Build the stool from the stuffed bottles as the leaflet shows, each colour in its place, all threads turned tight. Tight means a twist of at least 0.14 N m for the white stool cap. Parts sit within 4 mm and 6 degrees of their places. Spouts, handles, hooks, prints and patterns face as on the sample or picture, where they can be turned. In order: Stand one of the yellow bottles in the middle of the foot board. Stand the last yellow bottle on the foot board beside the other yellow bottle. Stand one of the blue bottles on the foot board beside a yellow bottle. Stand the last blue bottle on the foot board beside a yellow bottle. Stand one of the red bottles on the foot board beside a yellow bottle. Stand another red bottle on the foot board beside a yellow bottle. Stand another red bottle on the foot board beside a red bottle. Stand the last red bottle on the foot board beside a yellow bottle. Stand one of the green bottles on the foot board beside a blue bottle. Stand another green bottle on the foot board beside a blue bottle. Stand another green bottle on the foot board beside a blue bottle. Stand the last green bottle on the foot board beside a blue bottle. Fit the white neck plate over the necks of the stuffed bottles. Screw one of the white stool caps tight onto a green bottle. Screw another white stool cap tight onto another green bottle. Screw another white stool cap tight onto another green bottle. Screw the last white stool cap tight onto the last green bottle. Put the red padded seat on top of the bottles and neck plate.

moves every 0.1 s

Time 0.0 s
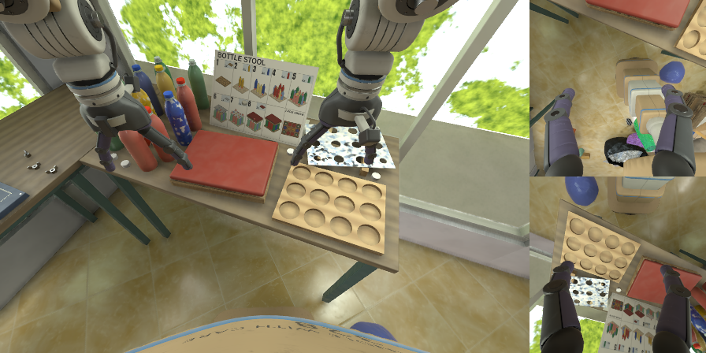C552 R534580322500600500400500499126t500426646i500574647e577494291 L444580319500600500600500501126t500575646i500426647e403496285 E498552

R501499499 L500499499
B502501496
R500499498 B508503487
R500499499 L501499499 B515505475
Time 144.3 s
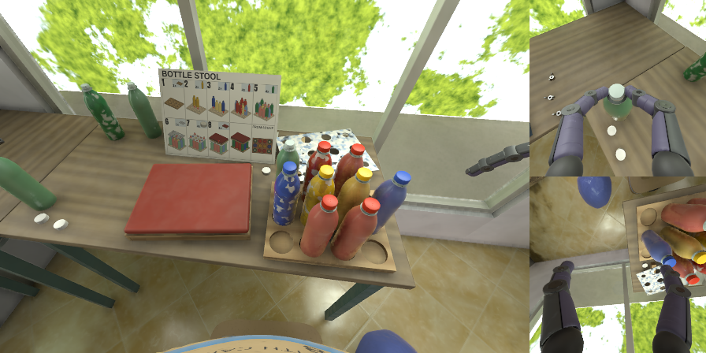C550 R604566302505599514406500535126t500426646i500574647e627496246 L326592350441564549564500577021t500517647i500479647e362530262 E502549

Lt500496498i500506498
Lt500493496i500512495
Lt500490496i500515495
Li500514495
hold
L501497499
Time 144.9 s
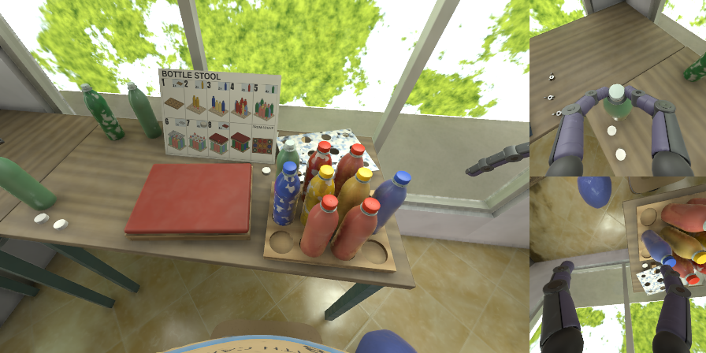C550 R604566302505599514406500535126t500426646i500574647e627496246 L326592350441564549564500577019t500517646i500481646e362530262 E502549

L501493499
L501487499500500499500
L502477498
L506470498500501500500
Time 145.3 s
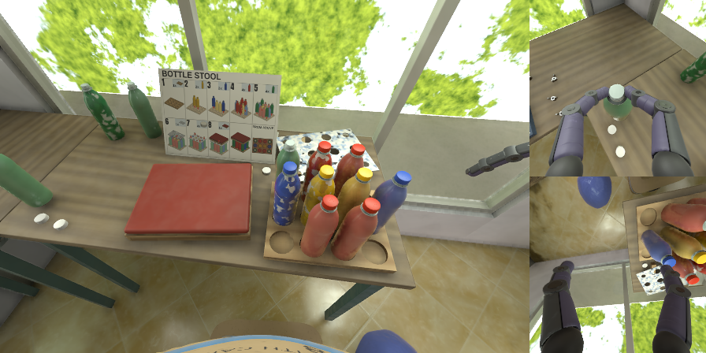C550 R604566302506599514406500535126t500426646i500574647e627496246 L327586349441565549564500577019t500517646i500481646e362529261 E502549

L522473497500506501500
L538480495500512500500
L548485494500516500500
L552488494500517500500
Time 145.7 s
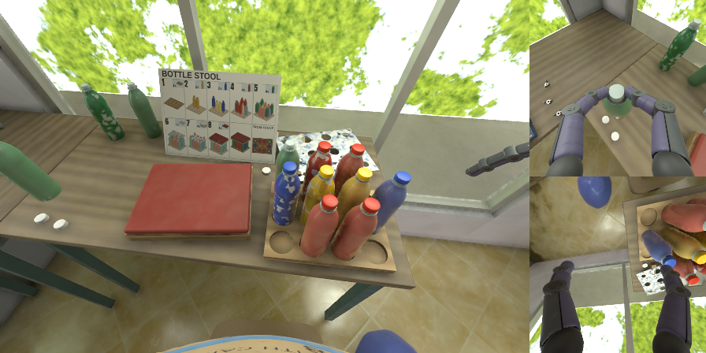C550 R604566302505599514406500535126t500426646i500574647e627496246 L344578348451564559577500563019t500517646i500481646e360529256 E502549

L553490495500517500500
L554491495500518500500
L555490495500518499500
L555490494500518499500
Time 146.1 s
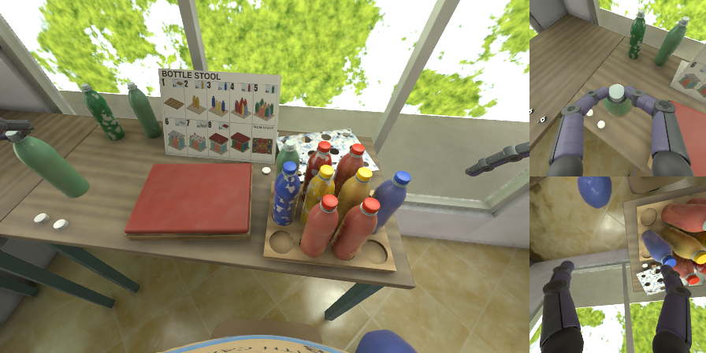C550 R604566302505599514406500535126t500426646i500574647e627496246 L367575346468564570591500541019t500517646i500481646e359530253 E502549

L554491494499518500500
L554492495499518500500
L554493495500518499500
L555495495500518499500
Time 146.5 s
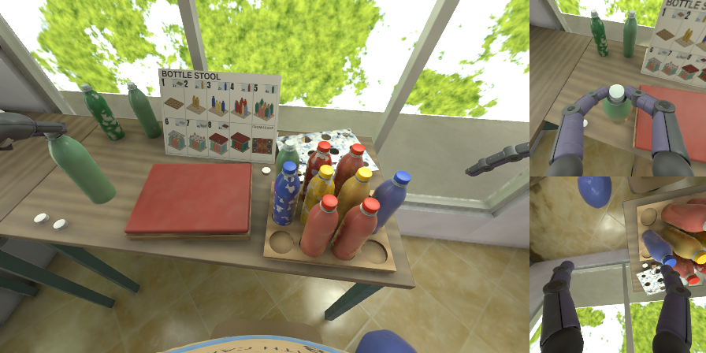C550 R604566302505599514406500535126t500426646i500574647e627496246 L391572344488564576599500516019t500517646i500481646e360528255 E502549

L555496494500518499500e505488510
L555497494500519499500
L555498493500519500500
L554499492499518500500
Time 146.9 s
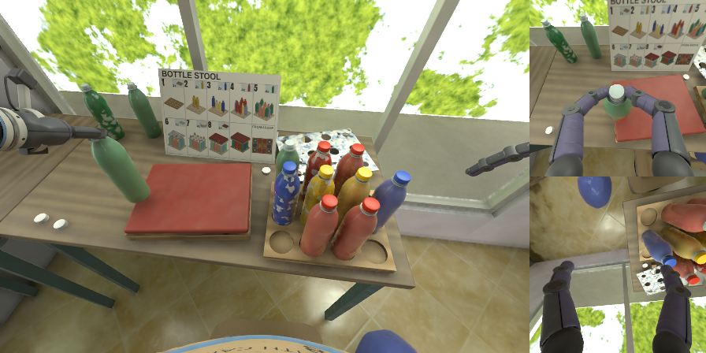C550 R604566302505599514406500535126t500426646i500574647e627496246 L415572341508564576599501489019t500517646i500481646e362523260 E502549

L553499490499518499500
L553499487500519499500
L553498485500519499500
L553498483500519499500e512489517
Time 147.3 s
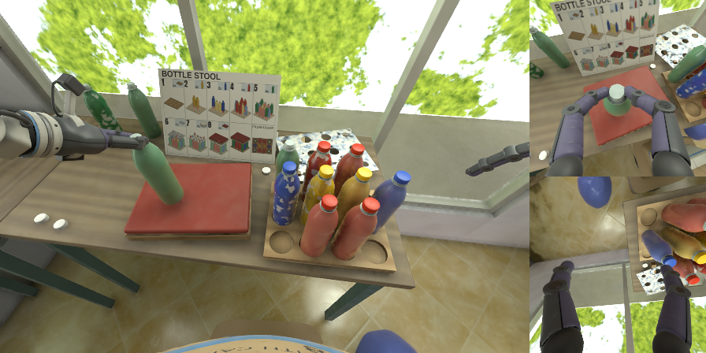C550 R604566302505599514406500535126t500426646i500574647e626496246 L438572336529564571593500462019t500517646i500481646e367520267 E502549

L551498483500518499500e515489519
L550498484500518500500e516491521
L551498484500518500500e519491523
L552498483500518499500e521493524
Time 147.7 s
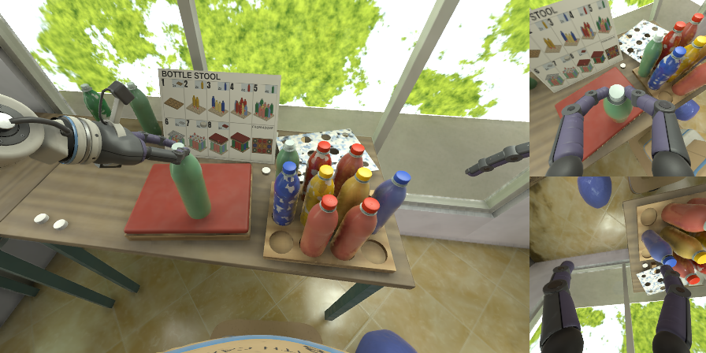C550 R604566302505599514406500535126t500426646i500574647e626496246 L461572329546564561579501439019t500517646i500481646e375514277 E502549

L551498483500518499500e522495523
L551498483500518499500e525496524
L551499483500518499500e527498524
L550498484500518500500
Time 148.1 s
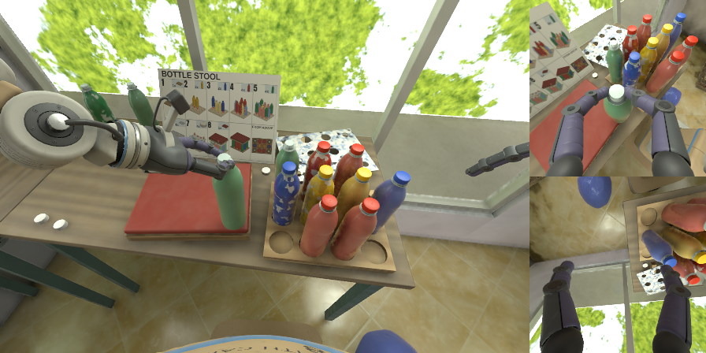C550 R604566302505599514406500535126t500426646i500574647e626496246 L481572322559564548563500422019t500517646i500481646e386511287 E502549

L550499484500518500500
L549501484500518499500
L546506485500517499500
L540512487500515499500e528513518
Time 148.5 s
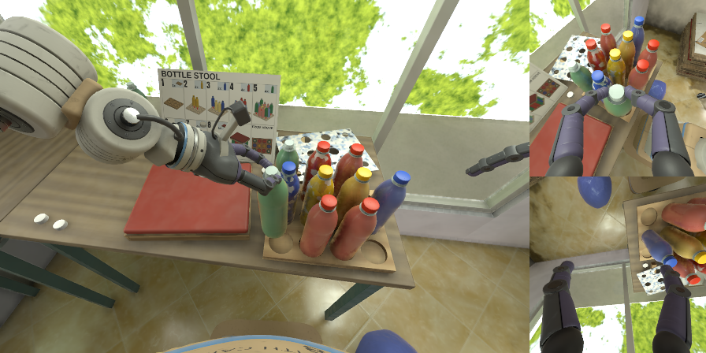C550 R604566302505599514406500535126t500426646i500574647e626496246 L505574314571565529537500407019t500517646i500481646e400513297 E502549

L526520491500510499500
L511524495500504500500
L502520498
L499512499
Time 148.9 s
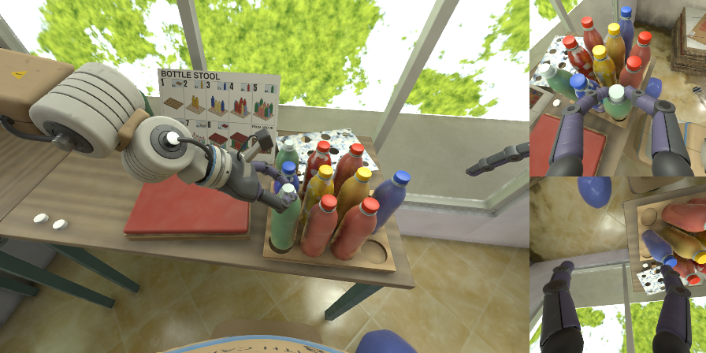C550 R604566302505599514406500535126t500426646i500574647e626496246 L511583312572565524531500405019t500517646i500481646e407520302 E502549

L498505499
hold
hold
hold
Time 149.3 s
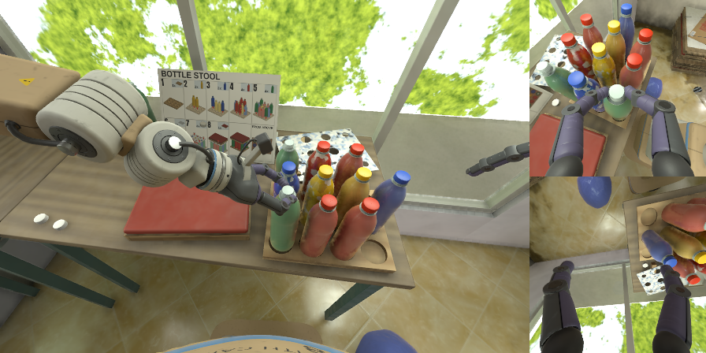C550 R604566302505599514406500534126t500426646i500574647e626496246 L511584312572565524531500405019t500517646i500481646e407522302 E502549

hold
hold
L498498499
L497498499
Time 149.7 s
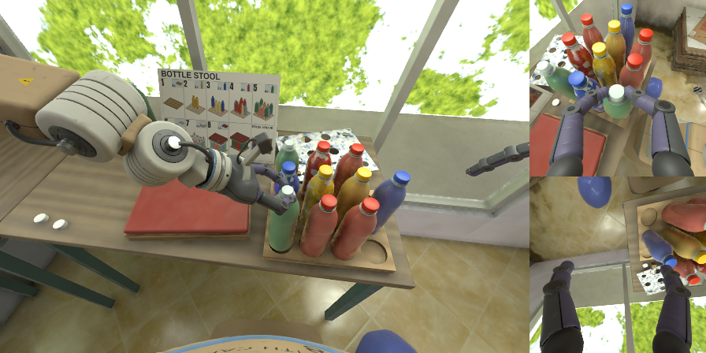C550 R604566302505599514406500535126t500426646i500574647e626496246 L510584312572565524531500405019t500517646i500481646e407522302 E502549

hold
hold
L499499499
hold
